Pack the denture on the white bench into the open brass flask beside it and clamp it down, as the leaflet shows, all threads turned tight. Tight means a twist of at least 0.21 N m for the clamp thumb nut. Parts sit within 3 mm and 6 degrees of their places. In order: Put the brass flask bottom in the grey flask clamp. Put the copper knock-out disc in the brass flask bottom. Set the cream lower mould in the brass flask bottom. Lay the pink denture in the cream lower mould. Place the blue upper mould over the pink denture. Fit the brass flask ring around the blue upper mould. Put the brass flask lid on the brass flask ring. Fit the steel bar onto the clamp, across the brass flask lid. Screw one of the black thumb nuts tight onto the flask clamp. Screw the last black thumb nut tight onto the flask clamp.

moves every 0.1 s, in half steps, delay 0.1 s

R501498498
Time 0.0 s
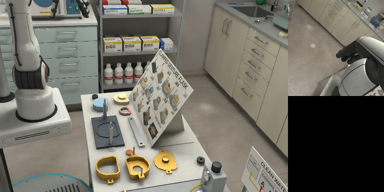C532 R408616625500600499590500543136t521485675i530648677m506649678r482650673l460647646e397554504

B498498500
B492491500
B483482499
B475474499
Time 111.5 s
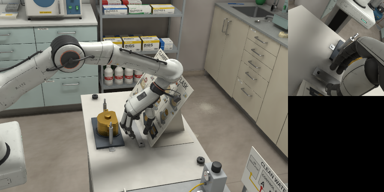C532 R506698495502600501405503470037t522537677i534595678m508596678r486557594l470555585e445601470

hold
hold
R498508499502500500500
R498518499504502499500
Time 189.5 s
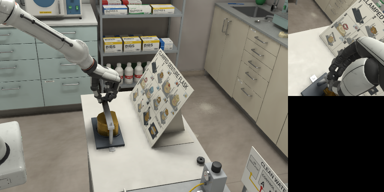C532 R466677525500600499578501562019t521547676i534589679m508586677r486561579l469560572e380555444

R496496501498522500500
R496496501498524499500
R496496501498528499500
R496496501498536499500
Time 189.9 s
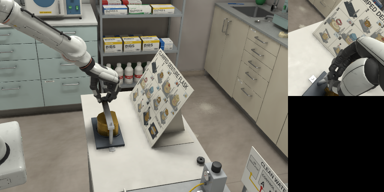C532 R466677525499600499588501547019t521547676i534589679m508586677r486561579l469560572e379555445

R496496501500546500500
R499494502500562500500i495474491
R499494502498574499500
R499494504496580499500
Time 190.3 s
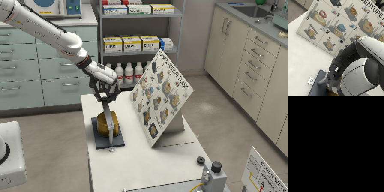C532 R466677525499600500600501508019t522547676i534589679m508586677r486561579l469560572e382555450

R501494504496586499500
R501494504498590500500
R501496504498592500500t507539484m500485493
R503496503498596500500
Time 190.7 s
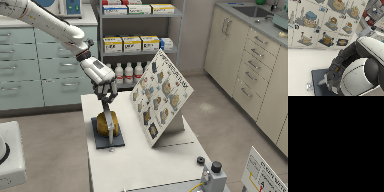C532 R466677526499600500584501445019t522547676i534589679m508586677r486561579l469560572e390560466

R505496503496600501500
R504496501499602502500
R504496499499600502500
R499496496499598502500t515538484m499481491
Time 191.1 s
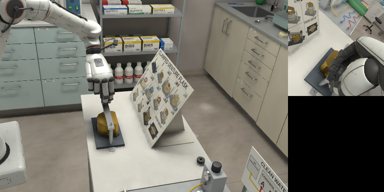C532 R467677527500600500525500403018t513548675i536586678m509589678r486561579l469560572e403571481

R495496495501596504500t520537485i493479491m499478491
R497496497501576504500
R497496497501554504500
R495496497500530502500t520538484
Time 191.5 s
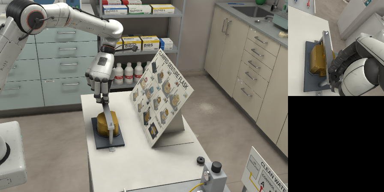C532 R467677527499600499464499407018t514548675i535585678m509590678r486561579l469560572e413579485

R496496499502512501500
hold
hold
Rt516529490i496484494m499484493
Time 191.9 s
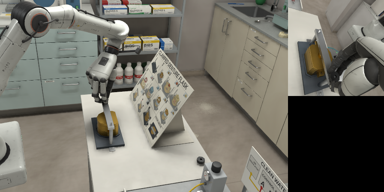C532 R467677527499600499457499410018t515548676i535585678m509590678r486561579l469560572e413579485

Rt506510498i498494498m500494498
Rt500499500i500501500m500501500
Rt500499500m500501500
Rt501498500i499502500m500502500
Rt501498500i499501500m500502500
Rt501494499i499505499m500505499r500499502l500499502
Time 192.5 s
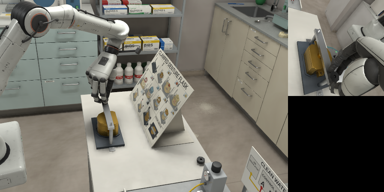C532 R467676527499600500456499410024t515545676i535589679m509592679r486561579l469560572e414579485

Rt504492500i499508499m500506499
Rt505494501i498508499m500503500r500499507l501497507
Ri499504500r500499505l502496506
R499496496t503499501i500499500m500499500r500498509l501498507
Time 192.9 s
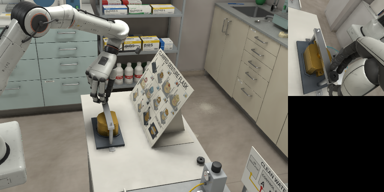C532 R467676527498600500456499410039t519537676i533597678m509597678r486559584l469557577e414579485

R499482496500498500500r500498507l501499506
R502466491500494500500t501500500m500499500r500499506l500501504
R512462476500478500500l501500503
R528470458500458500500r500500502
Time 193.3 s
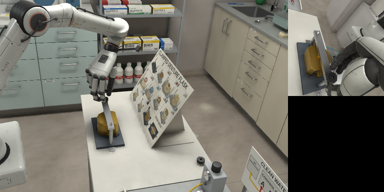C532 R467672526498600500460499408038t521537677i534595678m509596678r486557593l469556583e412577483

R548474438500436500500
R567476423500420500500
R579478420500412500500
R582480425498414499500
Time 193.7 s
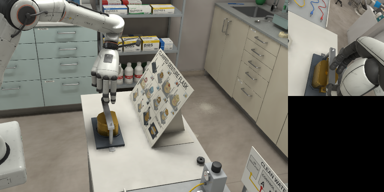C532 R479667512497600500510500400037t521537677i534595678m509596678r486557594l470555585e405567471

R583486431500418498500
R584490433499422496500
R583494437499428496500
R583496444501432496500
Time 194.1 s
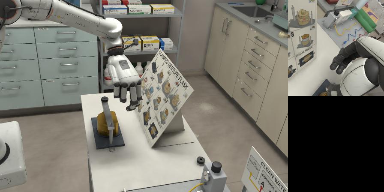C532 R498665498497600499566501425037t521537677i534595678m509596678r486557594l470555585e400561458

R585500445501434496500
R586502447501434498500
R579504455503442497500
R574506458503448495500
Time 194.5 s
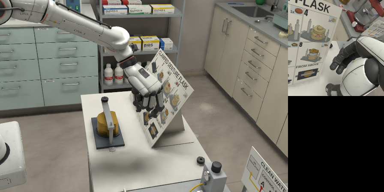C532 R516665487496600498594503465037t521537677i534595678m509596678r486557594l470555585e401560451

R563506465503456495500
R557506471501464496500
R547508475501470496500
R544506478503472495500
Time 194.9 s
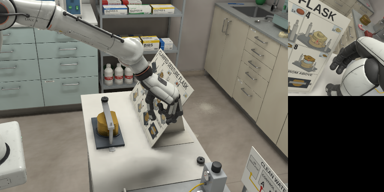C532 R530668480497600498600503497037t521537677i534595678m509596678r486557594l470555585e408562448

R542508479503474497500
R540508479501476498500
R541510481501476498500
R539512482502476500500
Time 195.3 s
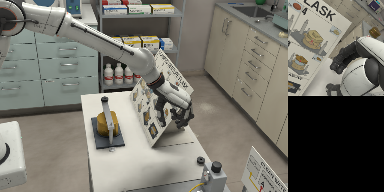C532 R539670476498600498599502517037t521537677i534595678m509596678r486557594l470555585e416565446

R541514481502476500500
R544516480503474497500
R548522479503472497500
R555528480502468500500
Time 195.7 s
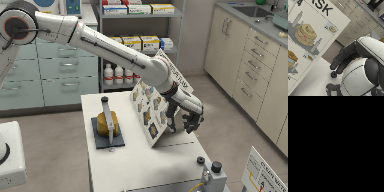C532 R548673472499600498593502536037t521537677i534595678m509596678r486557594l470555585e426572444

R560540478502466500500
R566552477502464500500
R562570478504468499500
R553580482504472499500
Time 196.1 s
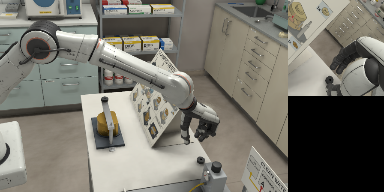C532 R562683467499600498581502559037t521537677i534595678m509596678r486557594l470555585e443588440

R532576490502482500500
R515560496501492498500
R504530499
hold
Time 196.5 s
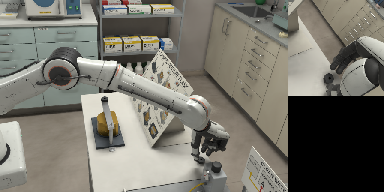C532 R568698465499600498573502568037t521537677i534595678m509596678r486557594l470555585e450599439

R498498500
hold
hold
hold
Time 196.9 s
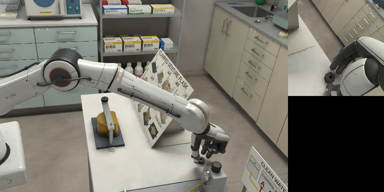C532 R568698465499600499573501568037t521537677i534595678m509596678r486557594l470555585e450599438

R499496502
hold
hold
R498498500
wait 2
R498508500502498500500
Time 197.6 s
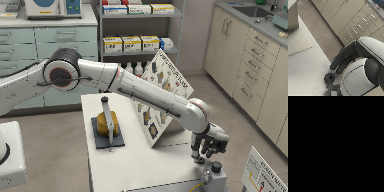C532 R569698466499600499573501568037t521537677i534595678m509596678r486557594l470555585e450599439

R498518500
R496522501
R496518501
R498510500
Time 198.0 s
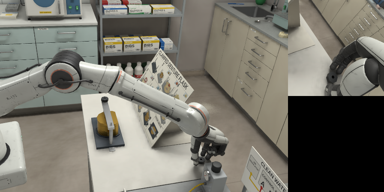C532 R568702466499600500573501569037t521537677i534595678m509596678r486557594l470555585e451601438

hold
R498496500
hold
Rt500503500i500498500m500497500
Rt500505500i500496500m500494500
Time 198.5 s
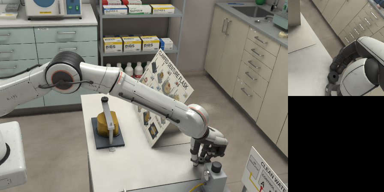C532 R569703466499600500573501569036t521537677i534595678m509595678r486557594l470555585e451601438

Rt500505500i500496500
Rt500505500i500496500m500494500
Rt500504500i500496500m500494500
Rt500499500i500496500m500498500
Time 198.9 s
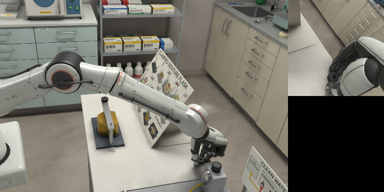C532 R569703466499600500573501569025t521543677i534590678m509589679r486557594l470555585e451601438

Ri500496500m500500499
Rt500504499i499500500m499497499
Rt501511497i499499499m499494498r500500497l500500498
Rt501512497r500500496l501500496
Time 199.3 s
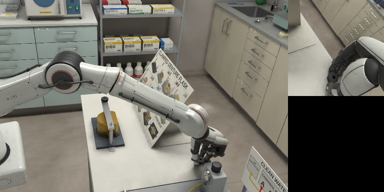C532 R569703466499600500573501569024t521543677i533589678m509587678r486557593l470556584e451601438

R496496499500498498500t501511498i500496499m500494498r500500496
R487482497500496498500i499495499r500500496l501501496
R474468494500490500500t500510498r500500496l501501496
R443458488500478500500t500511497m500493497r500500496
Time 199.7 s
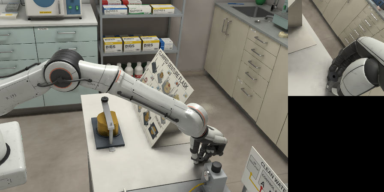C532 R566699466500600500570500571022t522544677i533589678m509587678r486557588l470556579e450598438

R413456481500464500500r500501496l500501497
R390452483500454502500t501512496i499494498r500501496l500501497
R382452489500448502500t501514496m500492497r499501496l500501497
R377452496501446504500i499493498r499501497l500501497
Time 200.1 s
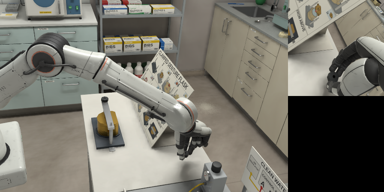C532 R545690462503600500544499590022t522544676i533588678m509587678r486558583l470558575e439583435

R377454503499442504500r499501497
R378456509499440504500t500514496r500502498l500501498
R378456515500440506500
R378456523498438507500
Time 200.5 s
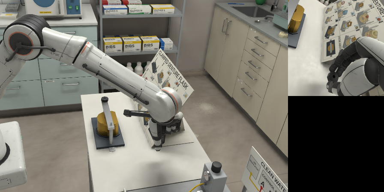C532 R519680464504600501502499600022t521544676i533588678m509587678r486559580l469559572e427572435

R378458533498436507500i499494498r499502499
R381462543498434507500
R387466550498436507500
R393472558498436507500
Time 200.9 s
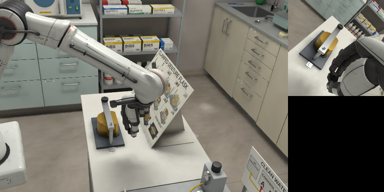C532 R493672472504600500456501590022t521544676i534588677m509587678r485561579l469559572e416565440

R406482559500442506500
R432500548500458506500
R461514533500474506500
R484514517500488506500
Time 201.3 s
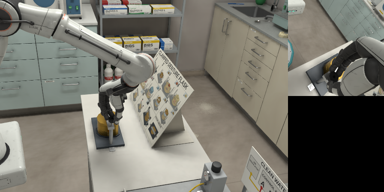C532 R478671483502600500429501571022t521544676i534588677m509587678r485561579l469559572e412563445

R493506506
R498500499500500502500
Rt500509498i499496499m500493497
hold
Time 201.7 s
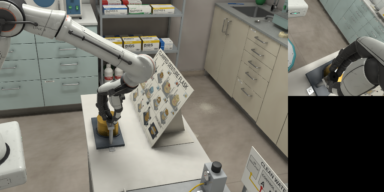C532 R478672483501600500428500569022t521544676i534588677m509587678r485561579l469559572e413564446

hold
hold
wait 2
R498506500
R499512504
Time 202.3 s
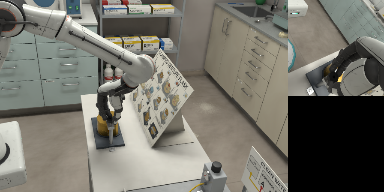C532 R478672483501600501428500569022t521544677i533588678m509586678r485561579l469559572e413564446

R500514502500500502500
R500516500t500512497m499494498
R500516500t500513497
Rt501514496i499494498m499493497
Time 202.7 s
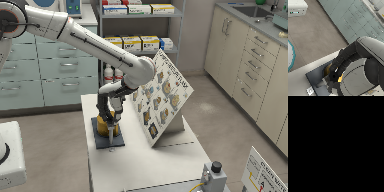C532 R478675484500600501428499569022t521544676i533588678m509586677r485561579l469559572e415565446

Rt501515496
Rt501512497i499495499m500493498
R498498499501502498500t501510498i500496499m500495498
R498498499502518500500
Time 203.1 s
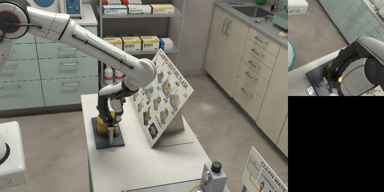C532 R478676484500600501428499570022t520544676i534588678m508586678r485561579l469559572e415565446

R497498497500540500500
R497498497500562500500t502511497i499496499m500494498
R495498497500580498500t502512497i499495499m500493497
R495496497500590498500t503514496i499494498m500492497
